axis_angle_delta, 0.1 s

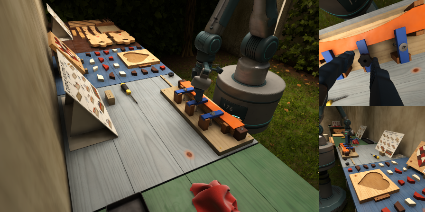R 359 -100 117, -1 0 -100, 83 56 -1, 46. Base. Camera 1054 260 597, -62 -53 -58, -66 75 3

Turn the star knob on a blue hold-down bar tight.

position: -1.4 -1.6 3.5; rotation: -0.04 -0.04 1.00 4.8
base: 0.0 0.0 0.0
